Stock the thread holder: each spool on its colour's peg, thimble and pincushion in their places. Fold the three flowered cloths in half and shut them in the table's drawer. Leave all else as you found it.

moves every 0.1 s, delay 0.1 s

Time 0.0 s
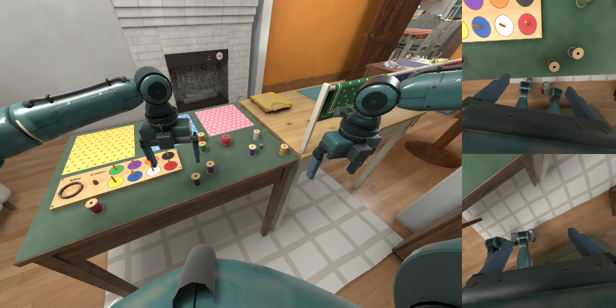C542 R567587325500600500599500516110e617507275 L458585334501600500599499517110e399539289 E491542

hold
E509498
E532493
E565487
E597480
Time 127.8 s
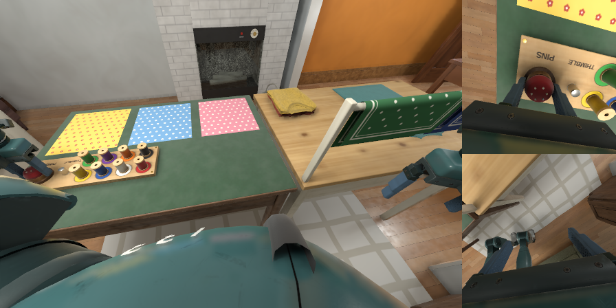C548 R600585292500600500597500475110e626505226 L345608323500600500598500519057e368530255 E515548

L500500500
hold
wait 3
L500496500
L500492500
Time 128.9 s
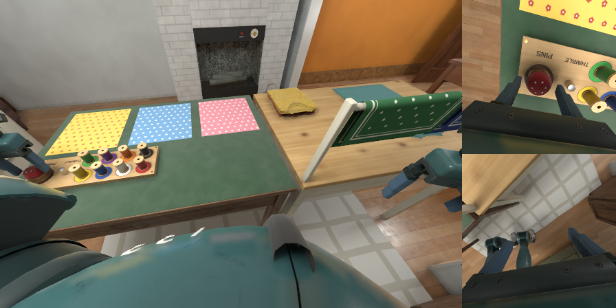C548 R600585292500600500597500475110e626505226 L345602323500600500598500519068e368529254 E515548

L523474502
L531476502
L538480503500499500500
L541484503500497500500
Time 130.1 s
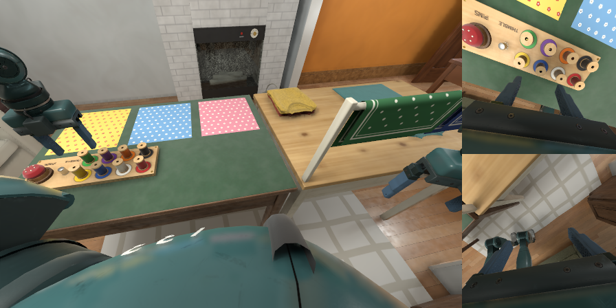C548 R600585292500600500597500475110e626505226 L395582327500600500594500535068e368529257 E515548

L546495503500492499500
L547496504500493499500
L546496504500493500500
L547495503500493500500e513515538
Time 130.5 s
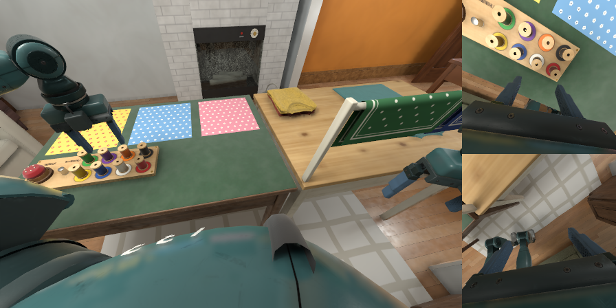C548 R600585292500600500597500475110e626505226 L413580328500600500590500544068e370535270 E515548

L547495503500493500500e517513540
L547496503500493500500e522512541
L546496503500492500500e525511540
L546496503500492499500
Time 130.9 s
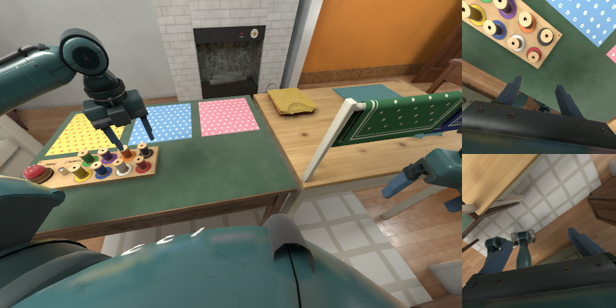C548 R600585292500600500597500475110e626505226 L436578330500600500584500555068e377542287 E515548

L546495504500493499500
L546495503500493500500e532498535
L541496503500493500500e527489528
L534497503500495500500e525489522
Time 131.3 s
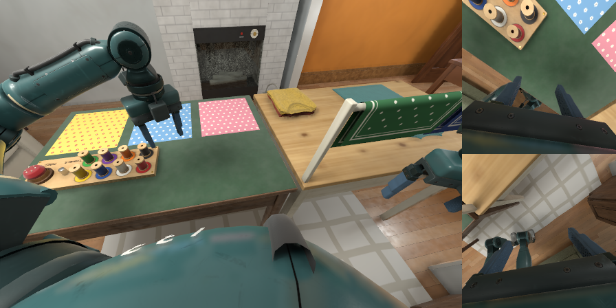C548 R600585292500600500597500475110e626505226 L457576332500600500577500564068e391544304 E515548

L525498501500496500500e518492515
L516499501e509495508
L507499500500499499500e504497503
hold
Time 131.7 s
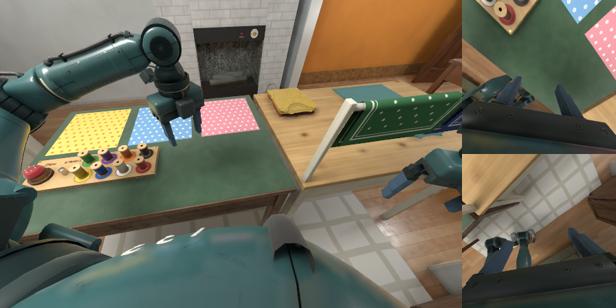C548 R600585292500600500597500475110e626505226 L468575333500600500572500569068e399540312 E515548

hold
hold
hold
B498503501
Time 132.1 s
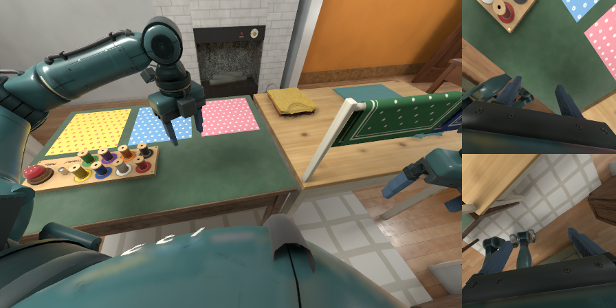C548 R600585292500600500597500475110e626505226 L468575333500600500572500569068e399540312 E515548

B493507503
B488512505
L499500500 B483517507
B479521509
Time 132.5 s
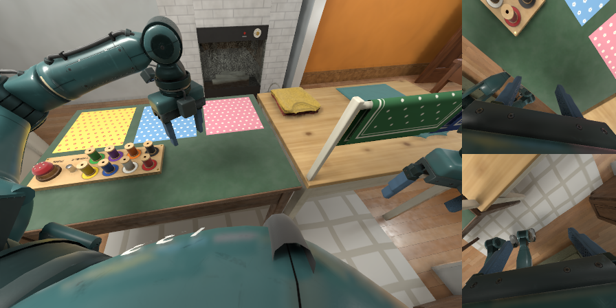C548 R600585292500600500597500475110e627505226 L468575333500600500572500569068e400540312 E515548

B476525511
B472528513
B469531514
B467533514
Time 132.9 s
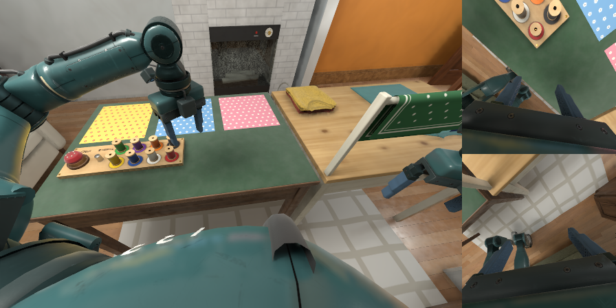C548 R600585292500600500597500475110e628505226 L468575333500600500572500569068e402540313 E515548

B466535515
B465536516
B465536516
B465535515
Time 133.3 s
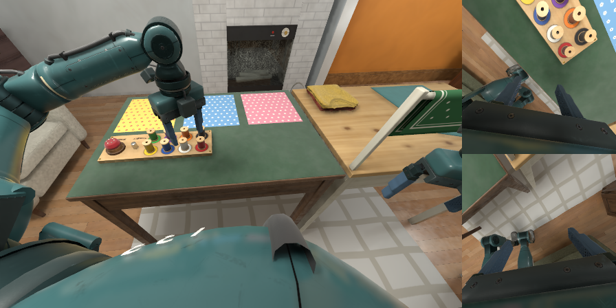C548 R600585292500600500597500475110e628505226 L468575333500600500572500569068e402540314 E515548

B466534515
B468532514
B470530513
B473527512
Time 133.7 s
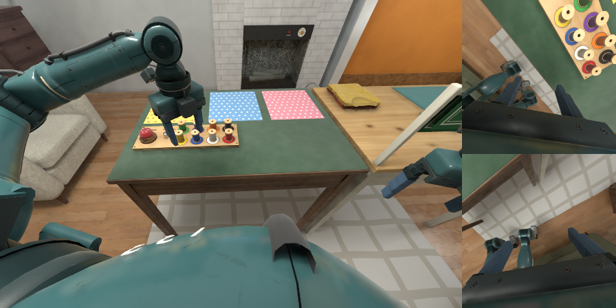C548 R600585292500600500597500475110e628505226 L468575333501600500572500569068e402540313 E515548

B477523511
B481519509
B486515506
B490511504
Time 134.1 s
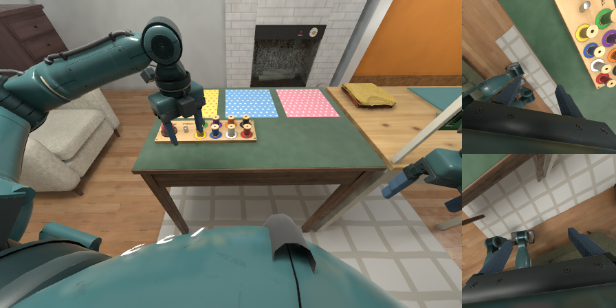C548 R600585292500600500597500475110e627505226 L468575333501600500572500569068e401540312 E515548

B495506502
hold
B500501501
B500504501
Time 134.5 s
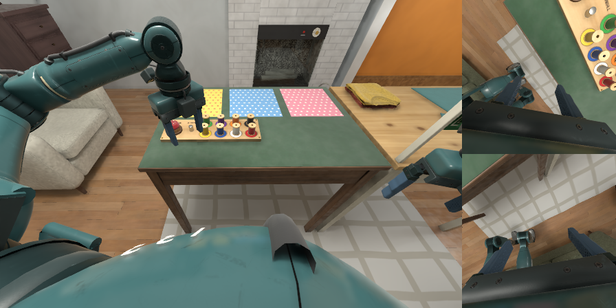C548 R600585292500600500597500475110e626505226 L468575333500600500572500569068e399540312 E515548

B499506501
B499508502
B499510502
B499512502
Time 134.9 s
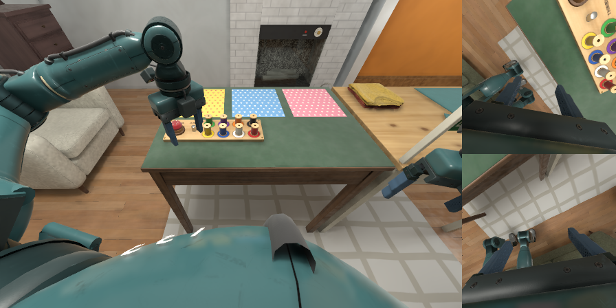C548 R600585292500600500597500475110e626505226 L468575333500600500572500569068e400540312 E515548

B499514503
B499515503
B499517503
B499519504
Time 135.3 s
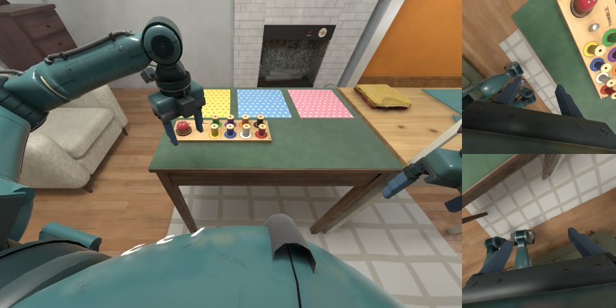C548 R600585292500600500597500475110e627505226 L468575333500600500572500569068e400540312 E515548

B499521505
B498522505
B498524505
B498525505
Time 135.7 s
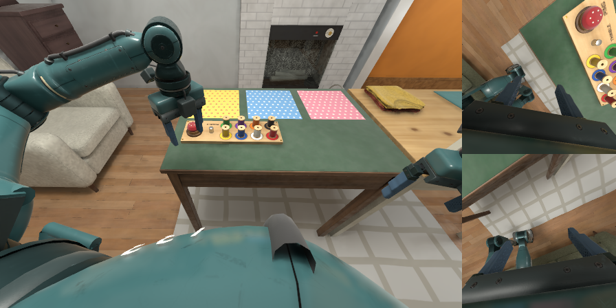C548 R600585292500600500597500475110e627505225 L468575333500600500572500569068e401540312 E515548

B499527505
B498529506
B498530507
B498531507
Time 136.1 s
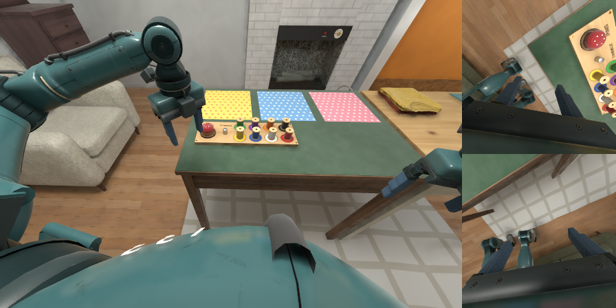C548 R600585292500600500597500475110e627505225 L468575333500600500572500569068e401540312 E515548

B498532506
B498533507
B497534507
B497535507
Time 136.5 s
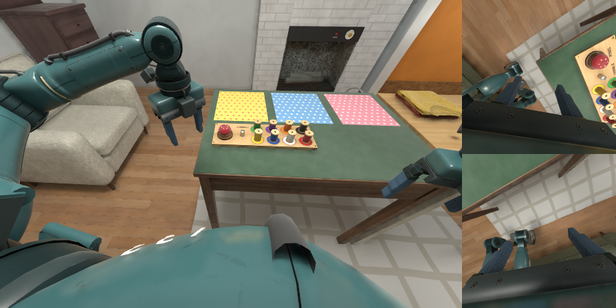C548 R600585292500600500597500475110e628505225 L468575333500600500572500569068e401540312 E515548

B497537508
B498537508
B498538508
B497538508
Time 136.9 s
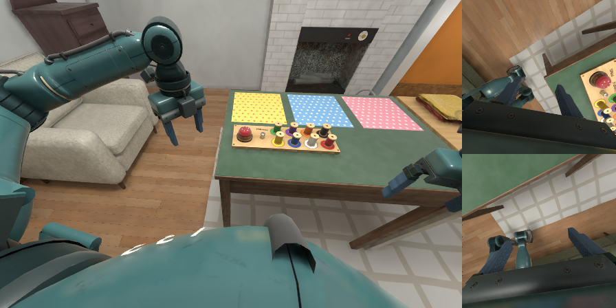C548 R600585292500600500597500475110e628505225 L468575333500600500572500569068e402540311 E515548

B497539508
B497539508
B497539508
B497540508
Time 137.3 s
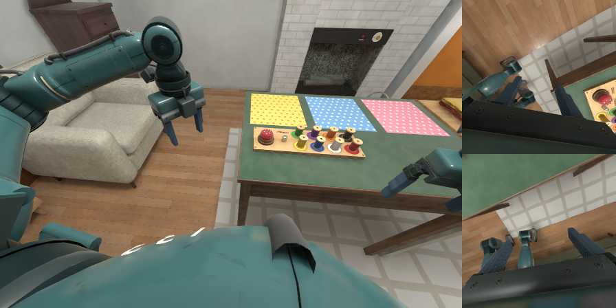C548 R600585292500600500597500475110e628505225 L468575333500600500572500569068e402540311 E515548

B498540508
B498541509
B497540509
B497540508
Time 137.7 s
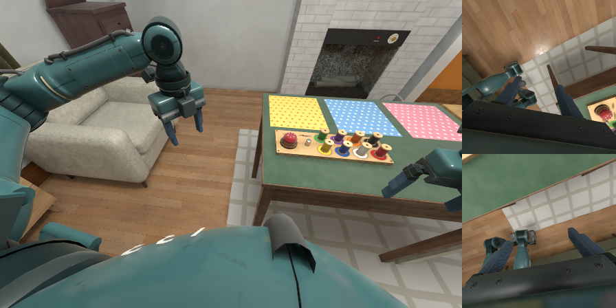C548 R600585292500600500597500475110e628505225 L468575333500600500572500569068e402540311 E515548

B497540508
B497540508
B497539508
B497538508
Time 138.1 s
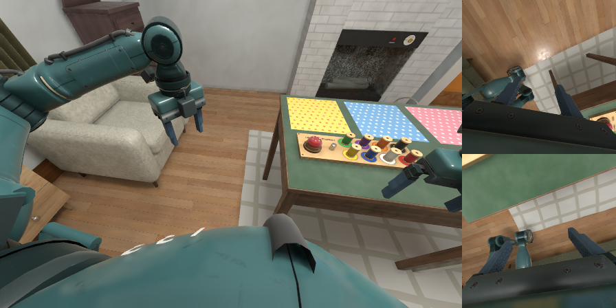C548 R600585292500600500597500475110e628505225 L468575333500600500572500569068e402540311 E515548

B497537508
B498537508
B498537508
B498536508
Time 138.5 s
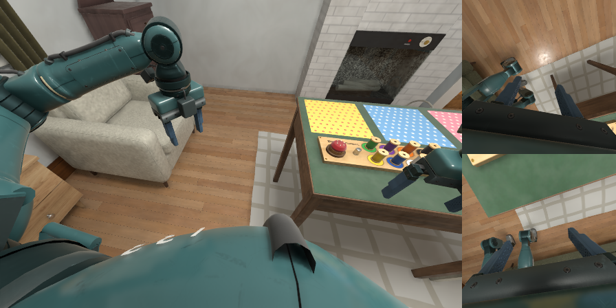C548 R600585292500600500597500475110e628505225 L468575333500600500572500569068e401540312 E515548

B497534507
B497533507
B498533507
B498531506
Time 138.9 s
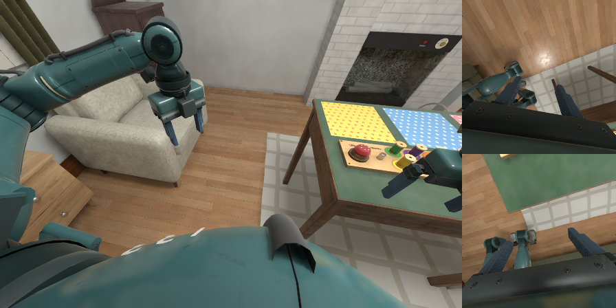C548 R600585292500600500597500475110e627505225 L468575333500600500572500569068e401540312 E515548

B498530506
B498528506
B498526506
B498525505
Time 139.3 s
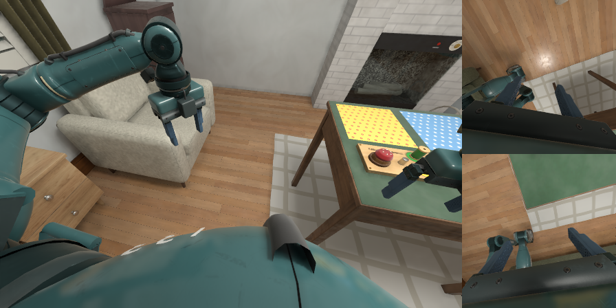C548 R600585292500600500597500475110e627505225 L468575333500600500572500569068e401540312 E515548

B499524505
B499522504
B499520504
B499518504
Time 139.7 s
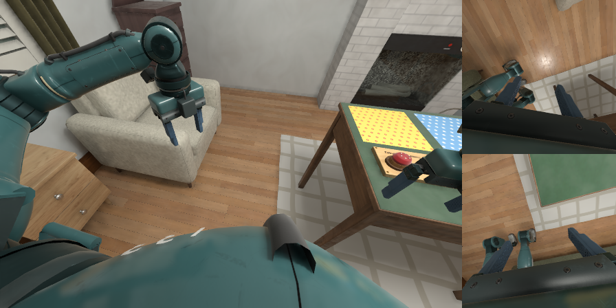C548 R600585292500600500597500475110e627505225 L468575333500600500572500569068e400540311 E515548

B499517504
B499515503
B499513503
B499511502
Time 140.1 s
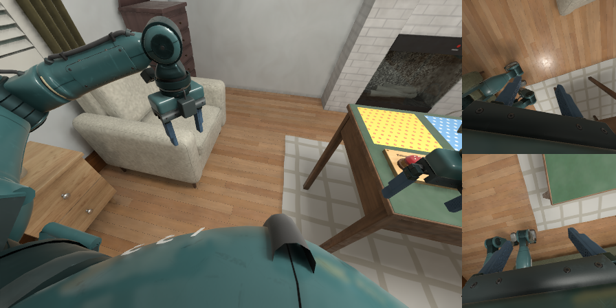C548 R600585292500600500597500475110e627505226 L468575333500600500572500569068e400540312 E515548

B499510502
B499508502
B500506501
hold
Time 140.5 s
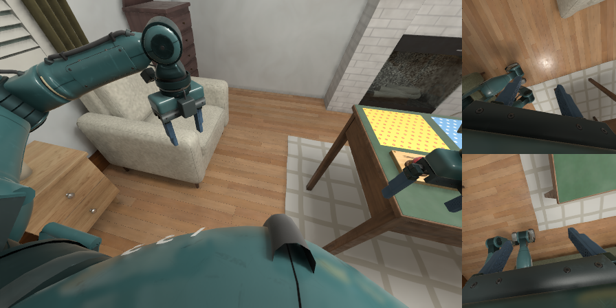C548 R600585292500600500597500475110e626505226 L468575333500600500572500569068e399540312 E515548

B500501500
hold
hold
hold
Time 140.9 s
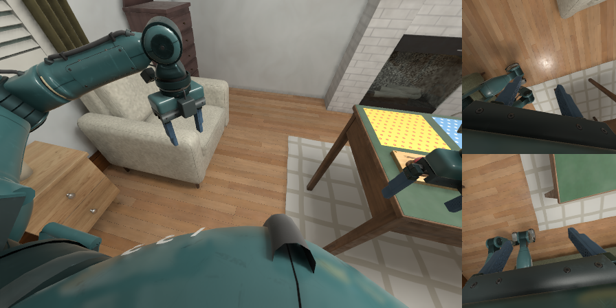C548 R600585292500600500597500475110e626505226 L468575333500600500572500569068e399540312 E515548

hold
E495499
E474496
E443491
E411486
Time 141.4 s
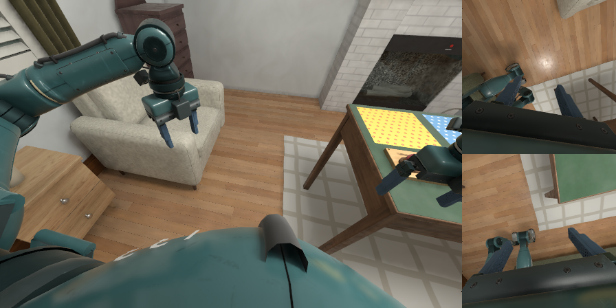C548 R596585297500600500598500481110e626505233 L463575331500600500568500573068e395540306 E512548

E390483
E386483
E399485
E430490
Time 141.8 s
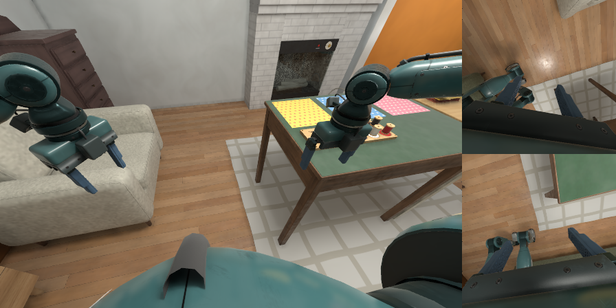C544 R556587332500600500597500526110e611506287 L422577304500600500529500596068e372542251 E486544

hold
hold
hold
hold
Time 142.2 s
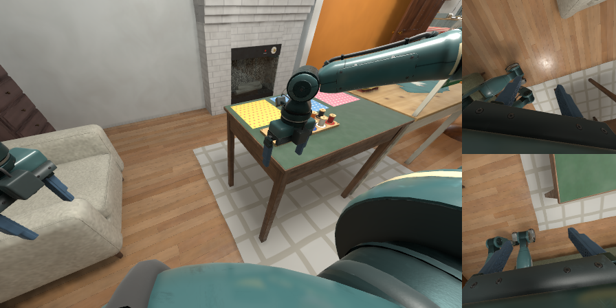C542 R537587340500600500590500543110e599507306 L409577289500600500512500599068e370542228 E475542

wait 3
B501500500
B504500500
B508500500
B512500500
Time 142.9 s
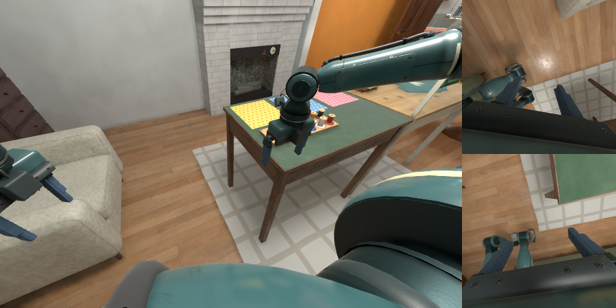C542 R537587341500600500590500543110e599507306 L409577288500600500511500599068e370542227 E475542

B516500500
B519500501
B523500501
B527500500
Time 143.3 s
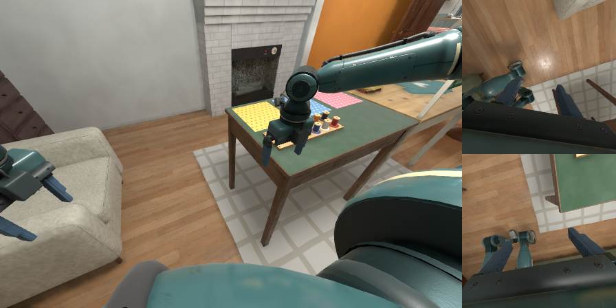C542 R537587340500600500590500543110e599507306 L409577288500600500511500599068e370542227 E475542

B531500500
B534500501
B537500501
B541500501
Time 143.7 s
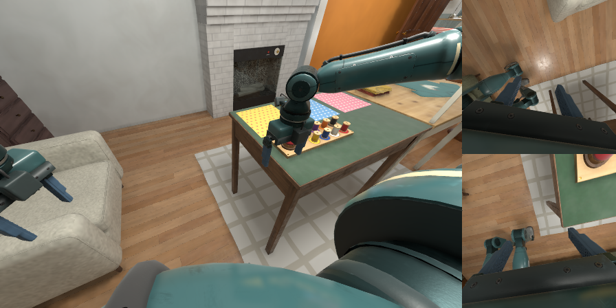C542 R537587340500600500590500543110e600507305 L409577288500600500511500599068e371542226 E475542

B545500501
B547501501
B549501501
B553500501
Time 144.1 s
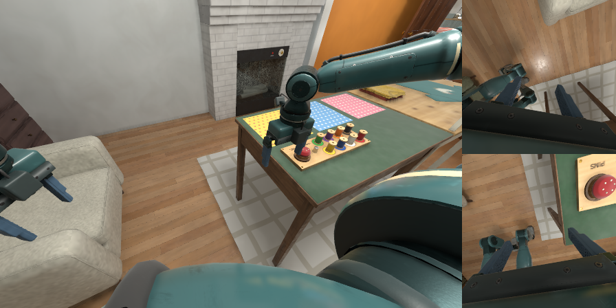C542 R537587340500600500590500543110e600507304 L409577288500600500511500599068e371542225 E475542

B556500501
B559500501
B561500501
B563500501
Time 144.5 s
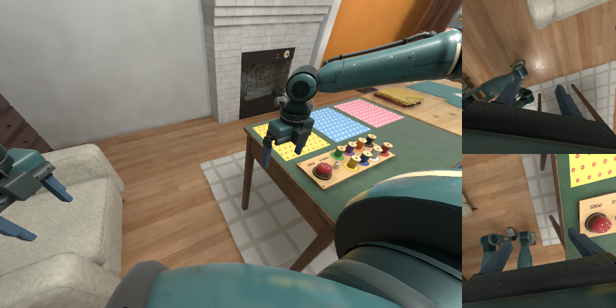C542 R537587341500600500590500543110e600507304 L409577288500600500511500599068e371542225 E475542

B564500501
B567500501
B569501501
B571501501
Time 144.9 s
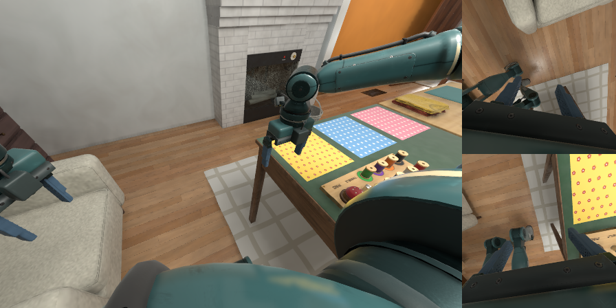C542 R537587340500600500590500543110e600507303 L409577288500600500511500599068e371542224 E475542

B572500502
B573500502
B573500501
B574500501
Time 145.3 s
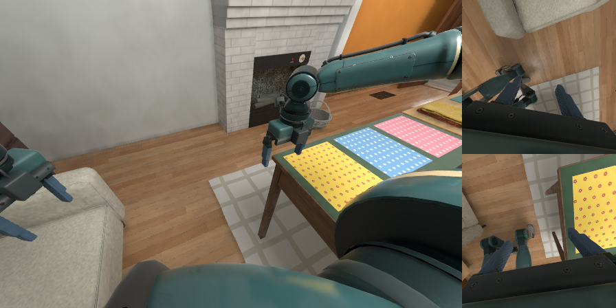C542 R537587341500600500590500543110e600507303 L409577288500600500511500599068e371542224 E475542

B575501502
B576501502
B575500501
B574500501
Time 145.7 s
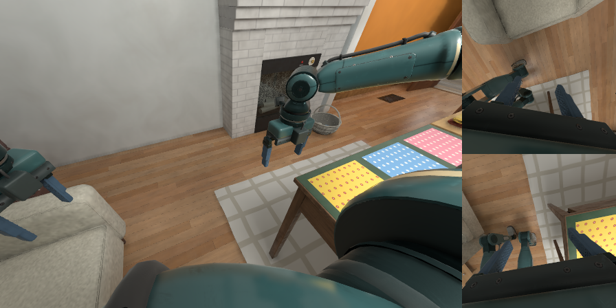C542 R537587340500600500590500543110e601507303 L409577288500600500511500599068e372542224 E475542

B575500501
B574500502
B573500502
B572501501
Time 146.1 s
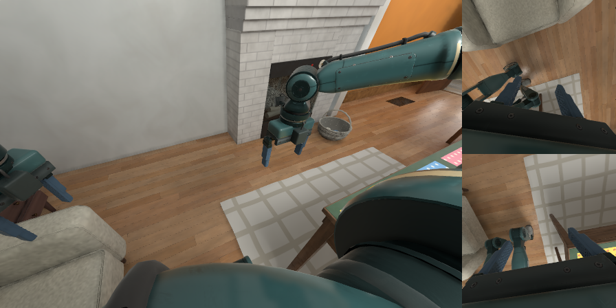C542 R537587340500600500590500543110e601507303 L409577288500600500511500599068e372542224 E475542

B571501501
B570500501
B569500501
B567500501
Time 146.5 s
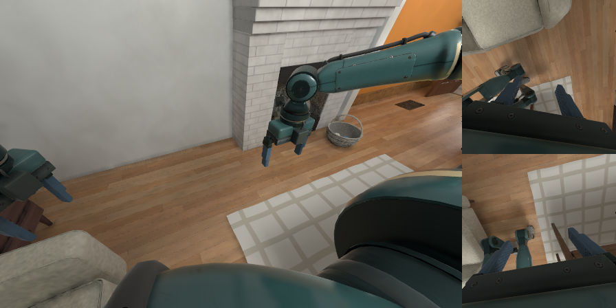C542 R537587341500600500590500543110e600507303 L409577288500600500511500599068e371542224 E475542

B566500502
B563500502
B561501501
B558501501
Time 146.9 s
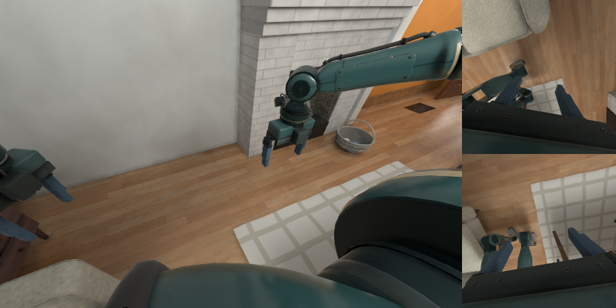C542 R537587340500600500590500543110e600507303 L409577288500600500511500599068e371542225 E475542

B555500501
B553500501
B551500501
B548500501
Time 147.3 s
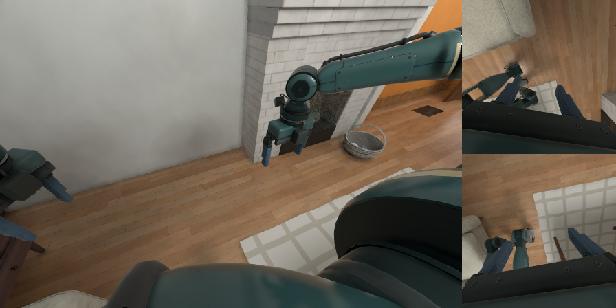C542 R537587340500600500590500543110e600507304 L409577288500600500511500599068e371542225 E475542

B544500501
B540500500
B538500500
B534500501
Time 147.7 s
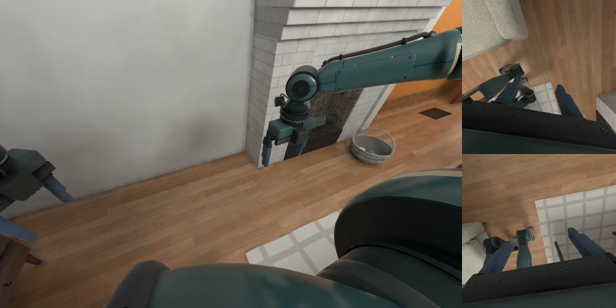C542 R537587340500600500590500543110e600507305 L409577288500600500511500599068e371542226 E475542

B531500501
B527500501
B524500500
B520500500
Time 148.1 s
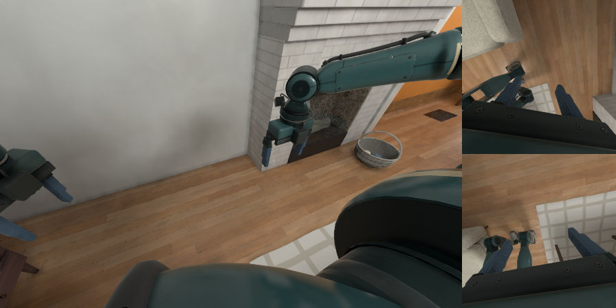C542 R537587340500600500590500543110e599507305 L409577288500600500511500599068e370542226 E475542

B516500500
B512500500
B508501500
hold
